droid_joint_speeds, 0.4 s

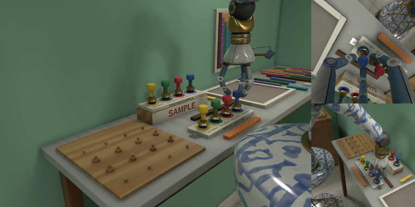R joints 40 30 19 110 -14 43 -121, 455 -180 78, -1 0 -100, -31 95 0, 38, tips 0 -27 146, 23 13 147, -23 13 146. Torso joints 528. Base. Camera -80 468 314, 80 -51 -32, -54 -84 -4

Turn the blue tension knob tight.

[0.32, 0.10, 0.42, -0.01, -0.35, 0.07, -1.51, 0.84, 0.000, 0.024, 0.000, -0.021, -0.012, 0.001, 0.021, -0.013, 0.001, 0.000, 0.000, 0.000, 0.000]
